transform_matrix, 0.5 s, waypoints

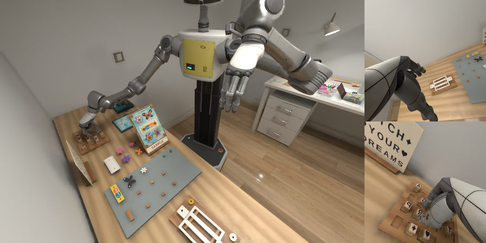R 726 -427 67, -2 0 -100, 95 -30 -2, 10, tips 16 32 134, 17 70 135, 6 47 80, -11 43 71. L 593 357 474, 0 0 -100, -100 0 0, 104, tips 9 10 133, 25 -112 135, 7 -113 135, -11 -113 131. Base. Camera 1015 451 712, -65 -43 -63, -52 85 -4
right matrix: 0.298 0.954 -0.016 0.726 0.955 -0.298 0.002 -0.427 -0.002 -0.016 -1.000 0.067; gripper: 0.010; thumb: 0.016 0.032 0.134; index: 0.017 0.070 0.135; middle: 0.006 0.047 0.080; ring: -0.011 0.043 0.071
left matrix: 0.001 -1.000 -0.003 0.593 -1.000 -0.001 -0.001 0.357 0.001 0.003 -1.000 0.474; gripper: 0.104; thumb: 0.009 0.010 0.133; index: 0.025 -0.112 0.135; middle: 0.007 -0.113 0.135; ring: -0.011 -0.113 0.131
base: 0.000 0.000 0.000

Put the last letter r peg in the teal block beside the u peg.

right matrix: 0.307 0.952 -0.012 0.725 0.952 -0.307 0.002 -0.427 -0.002 -0.012 -1.000 0.054; thumb: 0.017 0.034 0.134; index: 0.016 0.070 0.135; ring: -0.011 0.044 0.070
left matrix: 0.000 -1.000 -0.002 0.593 -1.000 0.000 -0.001 0.357 0.001 0.002 -1.000 0.474
